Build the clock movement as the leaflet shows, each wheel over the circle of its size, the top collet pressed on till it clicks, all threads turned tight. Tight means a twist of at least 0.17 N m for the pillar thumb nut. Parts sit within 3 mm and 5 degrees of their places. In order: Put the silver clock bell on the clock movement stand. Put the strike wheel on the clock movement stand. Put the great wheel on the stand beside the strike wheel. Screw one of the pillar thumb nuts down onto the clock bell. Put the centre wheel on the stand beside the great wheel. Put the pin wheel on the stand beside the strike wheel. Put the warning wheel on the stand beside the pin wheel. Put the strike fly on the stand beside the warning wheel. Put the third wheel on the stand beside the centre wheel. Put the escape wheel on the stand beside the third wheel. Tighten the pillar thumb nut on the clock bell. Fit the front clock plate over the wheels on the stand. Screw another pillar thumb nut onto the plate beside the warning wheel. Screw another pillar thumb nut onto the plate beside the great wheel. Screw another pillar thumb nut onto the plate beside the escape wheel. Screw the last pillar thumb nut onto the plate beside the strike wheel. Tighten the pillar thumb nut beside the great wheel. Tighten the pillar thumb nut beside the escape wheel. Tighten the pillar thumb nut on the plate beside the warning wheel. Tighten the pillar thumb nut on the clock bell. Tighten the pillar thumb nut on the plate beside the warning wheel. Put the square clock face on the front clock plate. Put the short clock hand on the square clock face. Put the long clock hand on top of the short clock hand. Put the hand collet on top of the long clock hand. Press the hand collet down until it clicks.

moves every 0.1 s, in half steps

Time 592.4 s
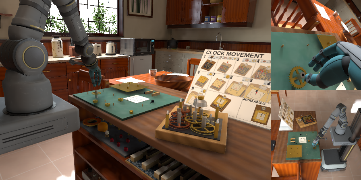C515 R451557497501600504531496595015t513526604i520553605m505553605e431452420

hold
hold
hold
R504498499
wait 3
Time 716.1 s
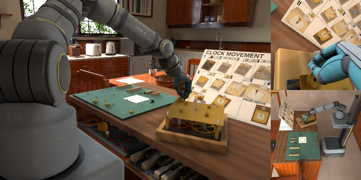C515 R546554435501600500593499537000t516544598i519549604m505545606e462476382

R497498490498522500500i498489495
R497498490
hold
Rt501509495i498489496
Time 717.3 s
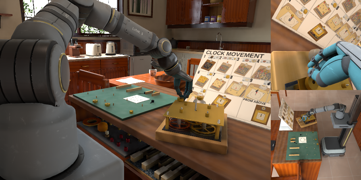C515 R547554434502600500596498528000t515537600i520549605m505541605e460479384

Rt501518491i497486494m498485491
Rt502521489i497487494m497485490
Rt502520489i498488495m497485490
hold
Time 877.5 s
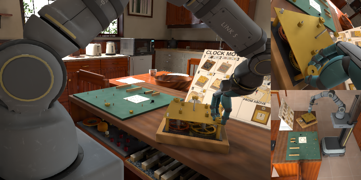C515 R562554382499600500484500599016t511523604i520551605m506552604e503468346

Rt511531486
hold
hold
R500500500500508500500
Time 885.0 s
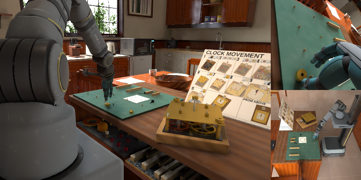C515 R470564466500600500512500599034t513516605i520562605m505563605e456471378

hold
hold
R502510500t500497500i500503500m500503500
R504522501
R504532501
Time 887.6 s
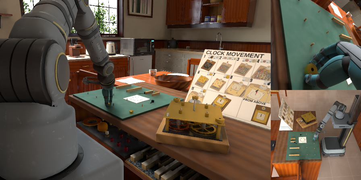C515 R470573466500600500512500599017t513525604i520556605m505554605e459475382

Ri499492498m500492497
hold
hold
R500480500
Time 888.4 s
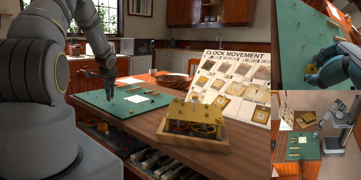C515 R474563463500600500509500600017t513525604i520555605m506553605e460470378

R595434414500484500500
R608444402500482500500
R613450397500480500500e580454414
R615452395500480500500e562462416
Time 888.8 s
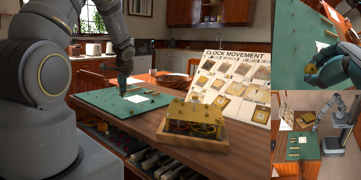C515 R490555448500600500500500600017t513525604i520555605m506553605e473460365

R615452395500478500500e547468422
R616452395500480500500e534474430
R616452395500480502500
R611454398500480502500
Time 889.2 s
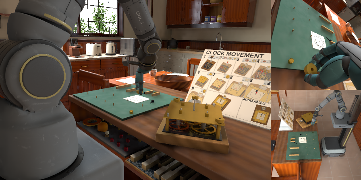C515 R508547432500600500488500599017t513525604i520555605m506553605e480455353

R604456405500482502500
R586464421500484500500
R565472440
R539484463498494500500
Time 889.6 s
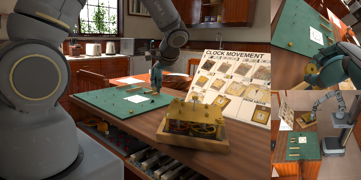C515 R521542420500600500480500598017t513525604i520555605m506553605e483454347

Rt502516495
hold
hold
hold
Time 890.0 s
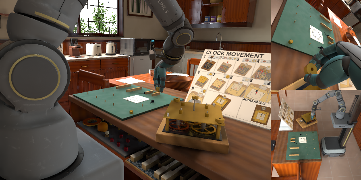C515 R523541418500600500480501598017t514525604i520555605m506553605e483454346

hold
B505506500
B513517500
B522529500
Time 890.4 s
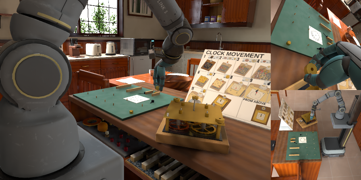C515 R523541423500600500480500598017t514525604i520555605m506553605e483454350

B530539499
B536546499
B539550499
B538550500
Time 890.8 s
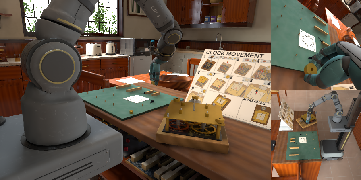C515 R521541447500600499480501598017t514525604i520555605m506553605e481454372

B535546500
B530539500
B523529499
B514518499
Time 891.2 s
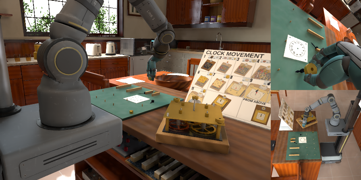C515 R520541466500600499480501598017t514525604i520555605m506553605e480454393

R501498494502500500500
hold
R501498496
hold
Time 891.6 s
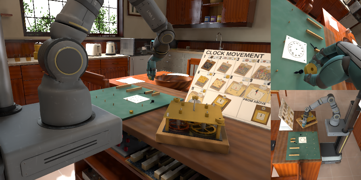C515 R520541466500600500480500598017t514525604i520555605m506553605e480454395

hold
hold
hold
R516498486500498500500
R534500470500494500500
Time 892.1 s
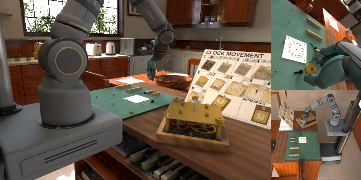C515 R520541466500600500480500598017t514525604i520555605m506553605e480454395

R564500442500490500500
R588500419500484500500
R608498401500482500500
R620498391500478500500
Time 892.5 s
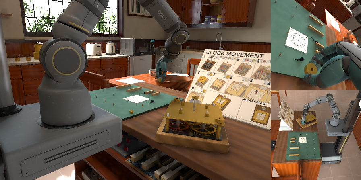C515 R531541456500600500473500596017t514525604i520555605m506553605e485456393

R624498386500478500500
R627500384500478500500
R627500382500478500500
R627502384498478500500
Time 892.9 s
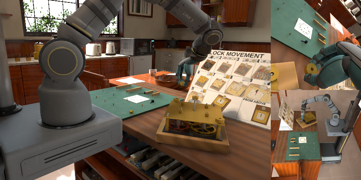C515 R551541438500600500461500592017t514525604i520555605m506553605e497464390

R622504387498478500500
R611512398498480500500
R581528424500486500500
R549540454
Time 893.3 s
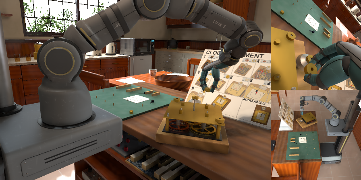C515 R569543421500600500451500587017t514525604i520555605m506553605e510478386

R521536481
hold
R502508498
hold
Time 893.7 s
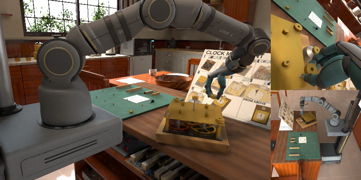C515 R572547419500600500450500587017t514525604i520555605m506553605e513483385

Rt501515495i499491497m499494498
hold
R500502500
R502506500
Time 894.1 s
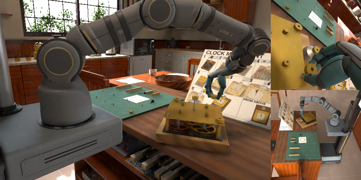C515 R572547419500600500450500587016t513525604i520555605m505553605e513483385

R504510501
R504512501
R504514503
R504516503
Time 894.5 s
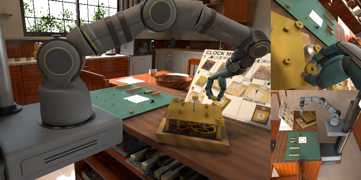C515 R572549419500600500450500587016t513525604i520555605m505553605e513484385

R504516501
R502514500
R502514500
R500514500
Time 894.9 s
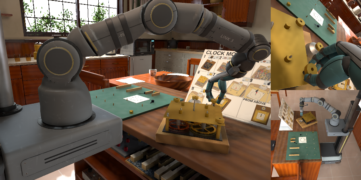C515 R573552419500600500450500587016t513525604i520555605m505553605e514485385

R500516500
R500516500
R500498500
hold
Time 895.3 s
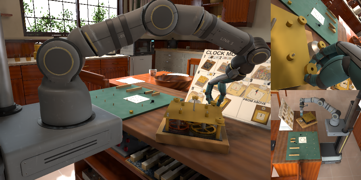C515 R573554419500600500450500587016t513525604i521555605m505552605e514486385

hold
hold
hold
hold
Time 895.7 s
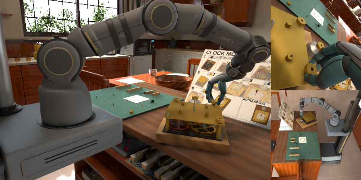C515 R573553419500600500450500587016t513525604i521555605m505552605e514486385

R500500500
R500504500
R500510500
R500510500
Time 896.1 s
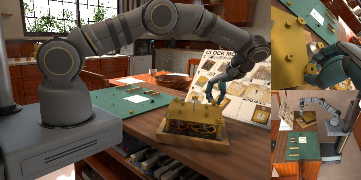C515 R573553419500600500450500587016t513525604i521555605m505552605e514486385

R500508500
hold
hold
R500500500500520502500
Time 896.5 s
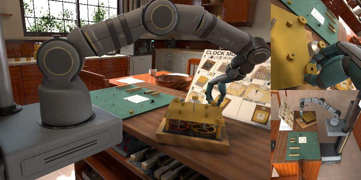C515 R573554419500600500451500587016t514525604i521555605m505552605e514486385

R500500500500544502500
R500500500500570500500
R500500500500588500500
R498500500500600500500
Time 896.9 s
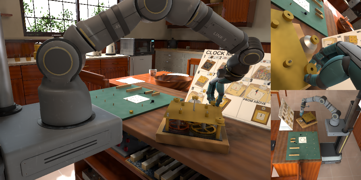C515 R573554419499600500485500599016t513525604i521555605m505552605e510478383

R498500500500604500500
R498500500500606500500
R498500500500606500500
R498500500500606500500
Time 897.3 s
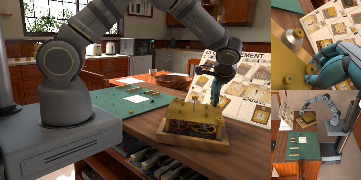C515 R572554418500600501541500591016t512525604i521554605m505552605e501466383

R498500502500606500500
R498500502500606500500
R496502501498606502500t504516495i498492498
R496502503498604502500
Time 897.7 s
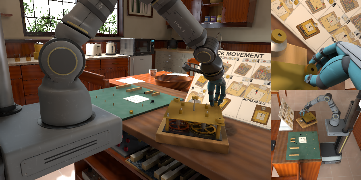C515 R572554418499600500580500560016t512525604i520554605m505552605e492459388

R497504504500604500500
R497504504500602500500
R497502506500604498500e424564673
R499500506498604498500
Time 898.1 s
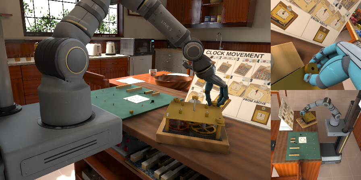C515 R571554418498600502600502500016t514526604i520555605m505552604e483462408

R501498508496606497500
R501496510496606497500
R501496510496606497500
R501498510496606497500
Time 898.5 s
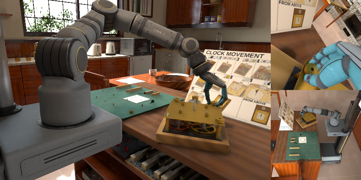C515 R571554418500600502584502446016t513525604i520555605m505553605e473481431

R503498510496606499500
R503500508496606499500
R503500508498606500500
R503500506498596500500
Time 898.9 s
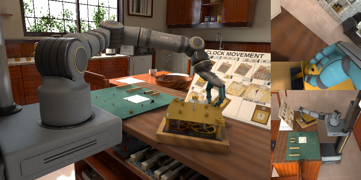C515 R571554419501600501541501409016t512526604i520555605m505554605e479496435

R503500506498582500500
R501500506498556502500
hold
hold
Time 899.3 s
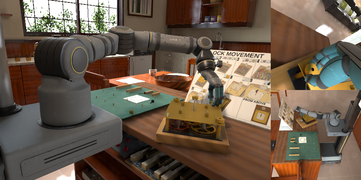C515 R571554419501600500511500401016t512526604i520555605m505554605e488501432

hold
Ri498490497
R501500504500500500500
hold
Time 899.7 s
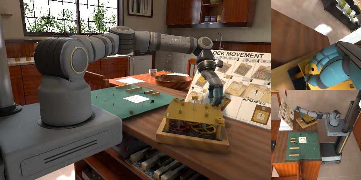C515 R571554419501600500510500401016t512526604i519556605m505554605e488501431

hold
hold
R502500500500500500500
hold
hold
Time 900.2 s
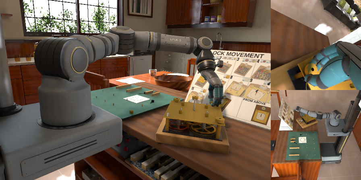C515 R571554419501600500509500400016t512526604i519556605m505553605e488501431

hold
R502500502500498502500t503509497i499493498m500496498
R503498504500496502500t501502500i500498500m500499500
R503490504500492502500t500499500i500501500m500501500
R501482504500484502500t500499500i500502500m500502500
R501478504498460500500t500498500i500502500m500502500
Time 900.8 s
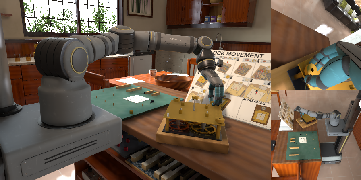C515 R572553419501600501512501401020t512524604i519557606m505556606e488500432

R500478502498430500500t500498500i500502500m500502500
R498484500500396500500t500494500i500505500m500505500
R496492497500372500500i500504500m501505499
R497496496500356500500i500501500m501503500
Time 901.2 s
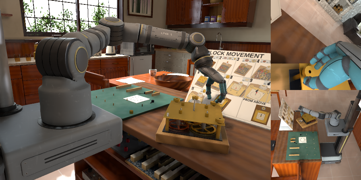C515 R572550420500600501548501412027t512521604i519561606m505559606e477492434

R497500494498352500500
R497502492498358498500
R499504494498368498500
R501500496501378496500e564380323
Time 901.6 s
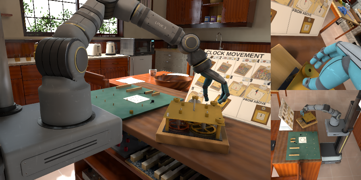C515 R571551418498600501598503480031t512518604i519561606m506561606e476468420

R504492501501384496500e568418323
R506486501501386494500i501500500e564452339
R508484499503380494500e563480363
R508484501503368496500
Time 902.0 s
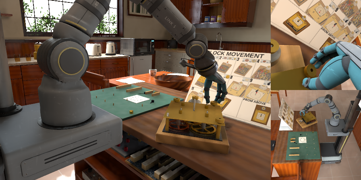C515 R571551418498600499591502542031t512518604i520561606m506561606e486458395

R510488501504356497500t501500500m500500499
R508492501504348499500
R506496499506346501500
R504498499504346503500
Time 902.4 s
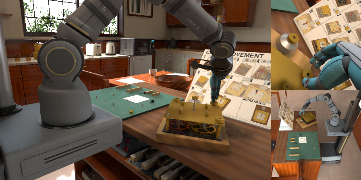C515 R572549419500600499534500594031t513518604i520561606m506561605e498464385

R503504496502356502500
R503510496502374502500
R501518496500404502500
R500524498500438502500
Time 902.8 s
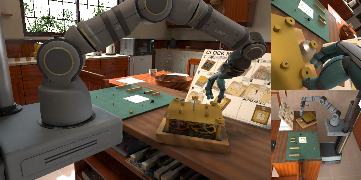C515 R572550419500600500463500593031t513518604i520561606m506561605e512480385

R498522498500466500500
R498514500
hold
hold
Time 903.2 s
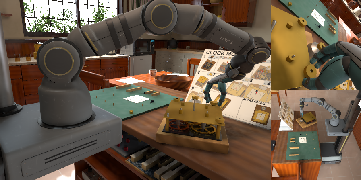C515 R572553419499600500449500586031t513518604i520561606m506561605e514486385

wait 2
Ri500498499
Rt500505500i500494499m500496500
R500500500500502500500i500494500
Rm500496500
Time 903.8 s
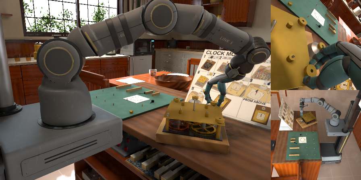C515 R572553419500600500450500586023t513521604i521556605m506558605e514486385

R500500500500506500500t500504500i499496500m500496500
R500500500500524500500t500499500i499495500m500496500
R500500500500544500500i500499500m500496500
R500498500500570500500m500496501
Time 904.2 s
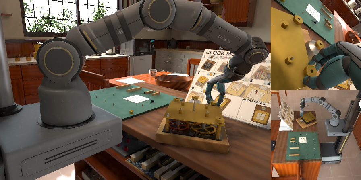C515 R572553419500600500462500593021t513520605i520554606m506554605e513483385

R500498500500588500500m500496501
R500498500500600500500m500495500e444420498
R498498500500604500500m500494500
R498500498500606500500t500504500i499498500m500498499
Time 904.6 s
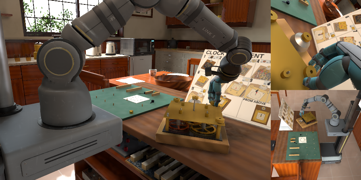C515 R572553419500600501514500599021t512519605i520554605m506550606e505471384

R498500498500606500500t502511498i499495499m499496498
R496500497500606500500t503518496i499492498m499494496
R496500501500606500500t503518495m499491496
R496500501500606500500t503518495i499492498m500490496
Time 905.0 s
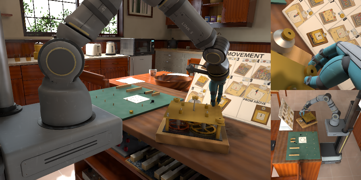C515 R572553419500600501567500575017t511522604i520552605m505551606e495462386

R496500503500606502500t504517495i499492497
R496502503500604502500i498491497m500489495
R495502505500602500500
R495502505500602500500e431534652
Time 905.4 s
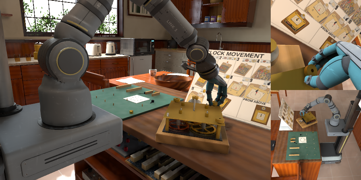C515 R572554418499600501596501526016t511523604i520553605m506551606e487459397

R497500506498602500500
R497498508498604500500
R499496510496604497500
R498496512496606497500
